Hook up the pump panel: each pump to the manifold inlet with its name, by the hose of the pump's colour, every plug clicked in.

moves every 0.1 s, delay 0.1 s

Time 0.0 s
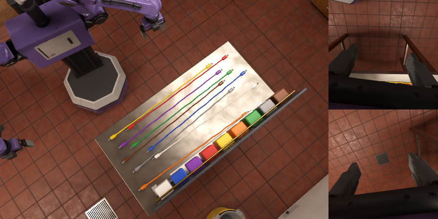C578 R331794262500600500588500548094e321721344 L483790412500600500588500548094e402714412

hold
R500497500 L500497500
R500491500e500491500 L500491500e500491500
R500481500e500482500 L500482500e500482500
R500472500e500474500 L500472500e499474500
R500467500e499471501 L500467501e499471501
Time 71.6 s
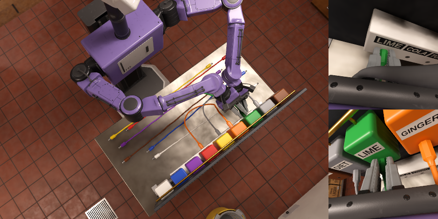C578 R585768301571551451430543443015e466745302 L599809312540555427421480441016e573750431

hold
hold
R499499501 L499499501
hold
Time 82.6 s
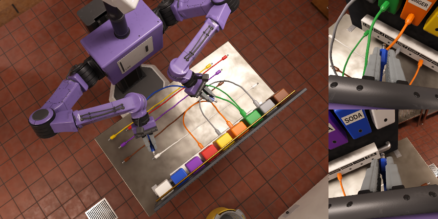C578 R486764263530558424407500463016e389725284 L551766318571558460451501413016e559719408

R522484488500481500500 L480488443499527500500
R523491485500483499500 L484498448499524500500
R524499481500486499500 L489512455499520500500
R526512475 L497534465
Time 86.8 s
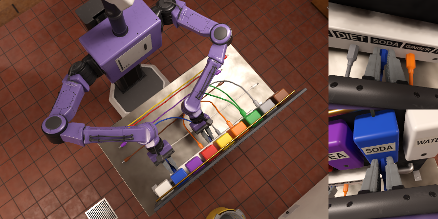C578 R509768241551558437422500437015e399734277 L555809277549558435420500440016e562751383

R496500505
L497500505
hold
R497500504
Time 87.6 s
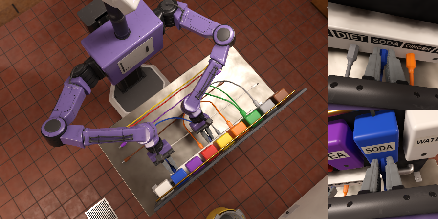C578 R509768241552556436422500437015e396734277 L555809277549557434420500440016e563749384

hold
R499499501 L499499501
hold
hold
hold
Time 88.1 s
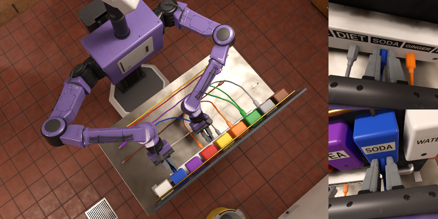C578 R509768241552557436422500437015e396734277 L555809277549557434420500440016e563750384

R499499501500500500511 L499499501500500500511
hold
hold
R497496505 L498497504
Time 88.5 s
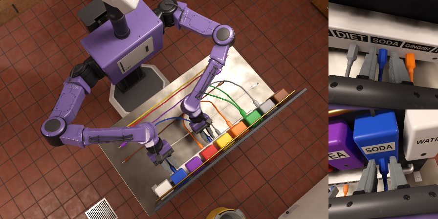C578 R508768242552557436422500437026e396734277 L555809277549557434420500440027e563749384

R492491511501500501500 L494492510501500501500
R487484516501502501500 L489480515
R483478518500505501503 L485464519
R483480516500511500500 L484449521
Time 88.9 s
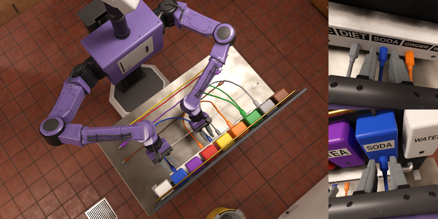C578 R507766244552557436422500437026e394733278 L553807279549557434420500440027e564748386

R485487511500517500500 L485438521
R487494507500521500500 L486432520
R488498504500524500500 L486429519
R487500503500525500500 L487428520500499500500
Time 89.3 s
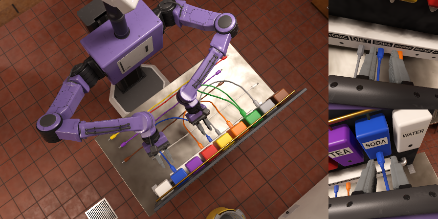C578 R502761248542557430414500449029e395728280 L548790286549557434420500440027e564738392

R487500503500525500500 L488429521500498500505
R486501503500525500500 L499440526500495500500
R487500503500526500500 L516456533500489500500
R487500504500526500500 L535474542501483500500
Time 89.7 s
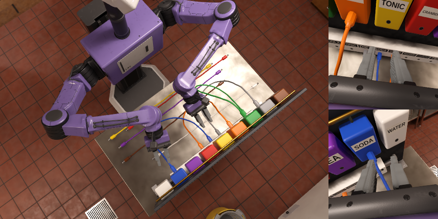C578 R498761249522557421404501473029e402721283 L545768292550557435421499439032e562728399

R488501505500526501500 L549487548500479500500
R488501505500525501500 L558495552500476500500
R487500505500525501500 L561499554500474500500
R486500505500525500500 L562500556501473500500
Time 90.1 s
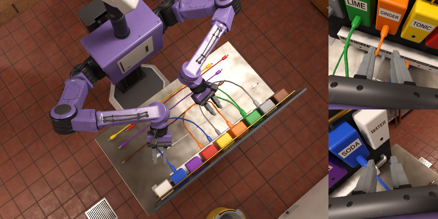C578 R494761250503558418400500497029e411716287 L555762304560557444432500427032e563724409

R486501506500525500500 L562501556501473500500
R487501506500525500500 L562501556501473500500
R488501507500525500500 L562501557500473500500
R488501507500526500500 L561501557500473500500
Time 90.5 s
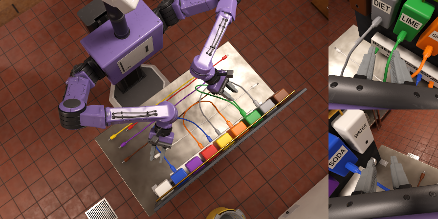C578 R490762251481558421403500523029e419713291 L574762321572558462454500411032e564725421

R488501508500526500500 L561501557500473499500
R487501508500525500500 L560501557501473499500
R488501508500525500500 L560501557501473499500
R488502507500524500500 L558503555501474500500
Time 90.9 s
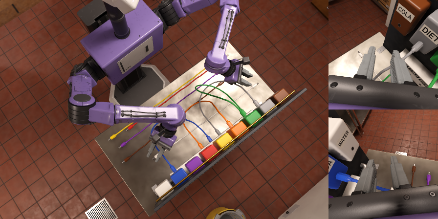C578 R486762253460558429413500549029e427711294 L593762338580558484480499402032e565726430

R489506507500524500500 L556506553500474500500
R492519505500519500500 L547519543500476500500
R495536503500514500500 L534536529500478499500
R499554500 L521554514501481499500
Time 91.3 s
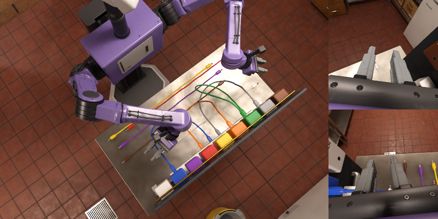C578 R483763256443558441428500570029e433712297 L610763355581558506508500400032e565729435

R501567497 L512566503501483499500
R502574495 L507573498501485499500
R503576496 L505576496500485500500
R503577497 L503577494500487500500
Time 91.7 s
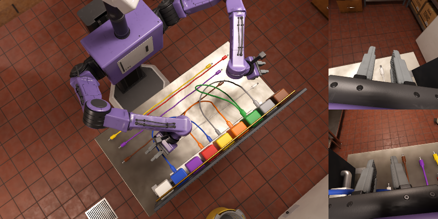C578 R482782255438558447435500576029e438721291 L617782359578558525530500405032e568732428

R503577497 L502576491500489500500
R504577498 L500574486
R508575500 L499571483
R511565505500500500500 L498559484
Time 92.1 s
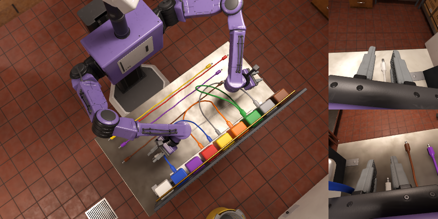C578 R483802254438557447435500576029e443736284 L618802358575557534541500409032e571741415

R515551509 L499542488
R514533510 L499524493
R509518508
hold
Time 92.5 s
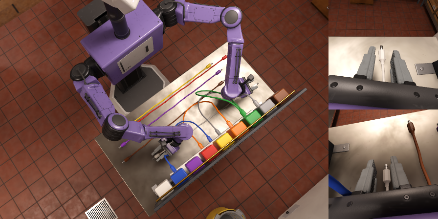C578 R487823256437557447435500576029e449749284 L618821353574557535543500410032e572749407

L499501499
hold
hold
L502501500
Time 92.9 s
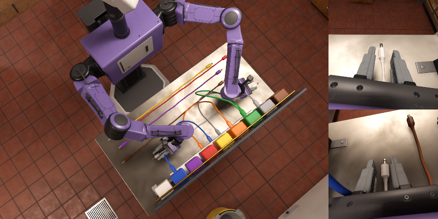C578 R488825257438557447435500576029e451750285 L618822352574558535543500410032e572750407

R500504499500499500500 L507508503
R500508499500498500500 L514515506
R500513499 L517522508
R500515500500498500500 L517525508
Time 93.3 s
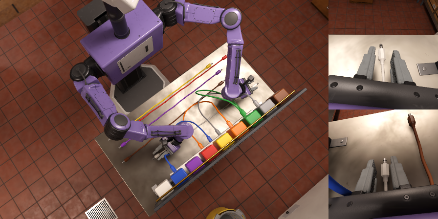C578 R488826257439558446434500575029e450751284 L620824353574558535543500410032e572751407

R500516500 L512523506
R500515500 L506519503
R500511500 L502512501
hold
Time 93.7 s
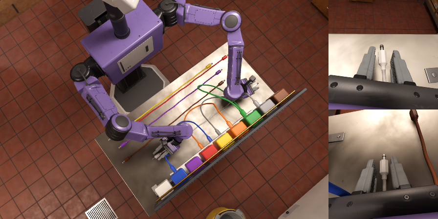C578 R488830257439558445433501575029e451754284 L624831355574557535543500410032e573755407

hold
hold
R500500499500500501471 L500500500500500500469
L500500500
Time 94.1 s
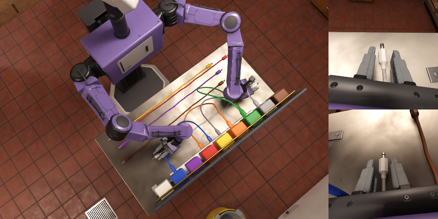C578 R488832257439558445433501574029e451755284 L624832355574557535543500410032e573756406

hold
hold
hold
hold
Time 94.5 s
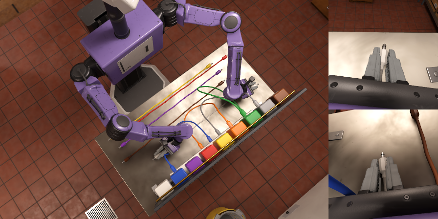C578 R488832257439557445433500574015e451755284 L624832355574557535543500410016e573756406

hold
R498492503 L498492503
R494484508 L494483508
R485476519 L486476519
R476474531 L477473531e502480536
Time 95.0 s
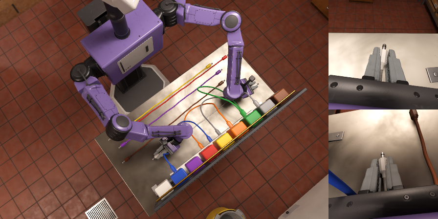C578 R488830258439557445433500574015e451753284 L623831356574557535543500409016e573755408

R465478544500500500500 L467478544e502483546
R458484553 L459485554500499500500
R454489559 L455490560
R452492561 L453493561
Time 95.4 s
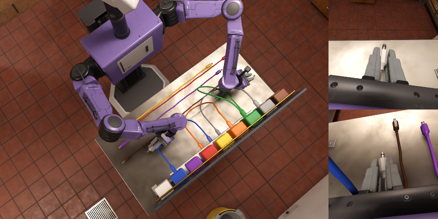C578 R479824269440558445433501574015e445745282 L615823367574558534542500409016e574749420

R453491558 L452492558
R455488552500500501500 L452488550500500500500
R462478535500498501500 L452478528501501500500
R470467516500495501500 L454468504501503500500
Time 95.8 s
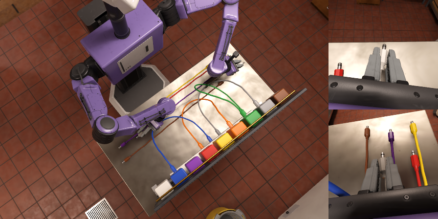C578 R467821285440558445432501574015e440742280 L602821383574558534542500409016e572747438

R478458499500493500500 L456458481501504500500
R482453488500492500500 L458452468501505500500
R485450484500491500500 L458449461500506500500
R486448483500491501500 L457448460500506500500
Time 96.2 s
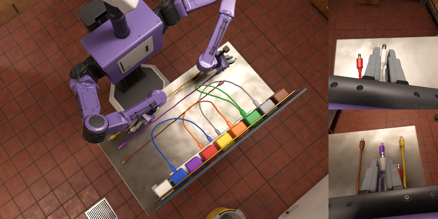C578 R457810289444558441428500569015e431733280 L587810383575558532539500408016e570740436

R487448483500490501500 L455448463500506500500
R487448482500490501500 L452447466500506500500
R488449481500490500500 L450448468500507500500
R490450480500489500500 L449450468500508500500e473460468
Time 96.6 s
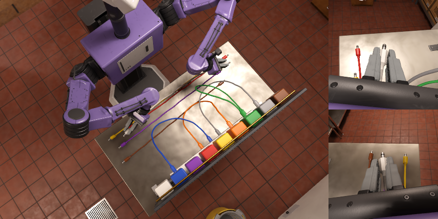C578 R453794284450558436421500561015e417720284 L574794371577557527533500406016e567729425

R497457478499486500500 L453458462499511501500
R506464476499482500500 L458466454497515501500
R515472472499478500500 L464475445496520502500
R522478470499476500500 L468481438495524502500
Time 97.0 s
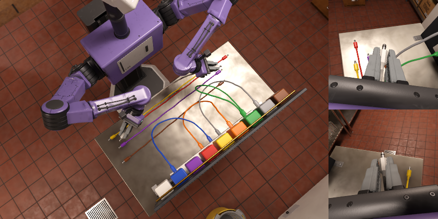C578 R452780277460558429413500549015e402713290 L559780360580558518523499403016e560718415

R525481470500474500500 L470484434494526502500
R525482471500473500500 L471485432493527502500
R524483473500473500500 L470486431493527503500
R523483474499473500500 L470486431493527503500
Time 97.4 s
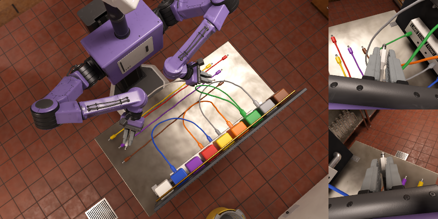C578 R459773268479558421403500525015e393715290 L550774341580559495498494400016e557718406

R523483476499473500500 L469486431493527503500
R522483477499472499500 L469486431493527502500
R521482479500472499500 L469485432493527502500
R520482480500472499500e468537493 L468485432493527502500
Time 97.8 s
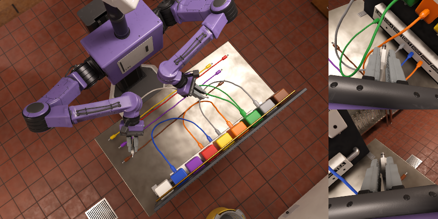C578 R466768260503558418400500496015e384721288 L541770320574560469471487405016e557721398

R520482480500473499500e472538492 L467485432493528502500
R521483479499473500500 L467485433493528502500
R521483478499473500500 L467485433493528503500
R522484478499474500500 L468487435493527503500
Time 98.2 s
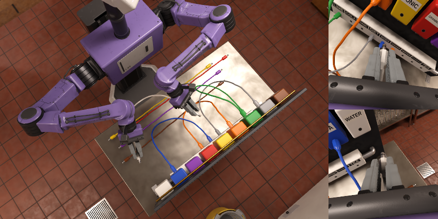C578 R472763254527558423406500467015e374732286 L531766300560559446446481418016e556726390

R523490476500476499500 L473496440494524502500
R524499474500481499500 L479510448495520502500
R526512470500487499500 L490532460496513501500
R527523468 L499552470497508501500
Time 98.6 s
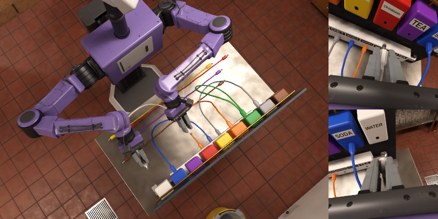C578 R478759248544558431416500446015e371738285 L524763283545557431429475434016e556734382

R526526469 L506567478
R522523473 L510574482
R516516481 L510576484
R509509489 L511574485
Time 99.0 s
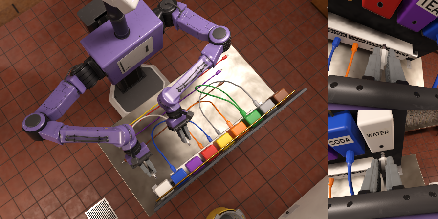C578 R486765238550557435421500439015e376738282 L523778273538555426424473441016e557745377

R504504495 L511567485
L512556485
L511540487
L509525489
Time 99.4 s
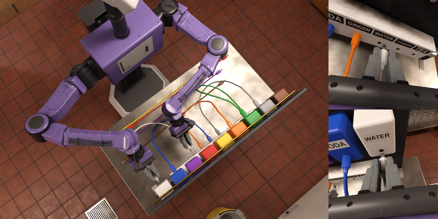C578 R489768234550557435421500439015e379738281 L527803267538555426424473441016e557757374

L506513493
hold
hold
hold
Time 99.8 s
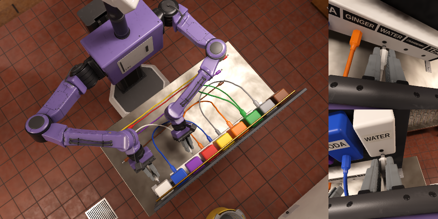C578 R490768234550557435421500439015e379738281 L530809265538555425424473441016e556761373

hold
L500500500
R500500500500499500500
R501500499500498500500 L501500499
R503499498 L502500497
R505499495500498500500 L504500494500499500500
R507499493 L506500492
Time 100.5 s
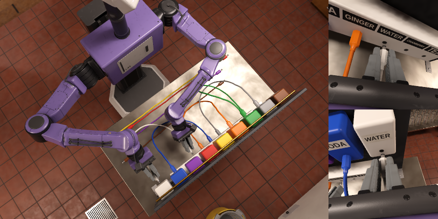C578 R490768234551557436422500438015e379738281 L530809264538555425424473441016e556761373

R508500491 L508500491
R507500490 L508500491
R506500493 L507500492
R505500493 L506500493500500500500
